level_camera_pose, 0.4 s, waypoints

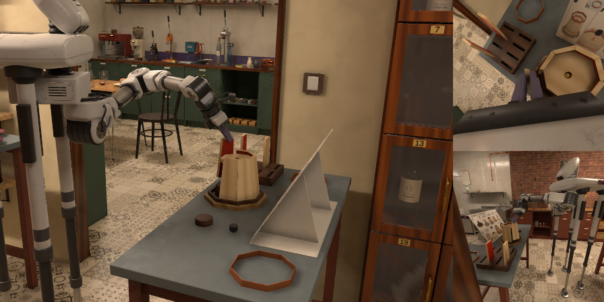R 18 380 1514, 48 81 33, 43 11 -90, 9. Base. Camera 587, 1 27 96, 100 -3 0
R504595628548581533543511410009 B500500500

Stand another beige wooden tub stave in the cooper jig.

R505597625549581532540512409000
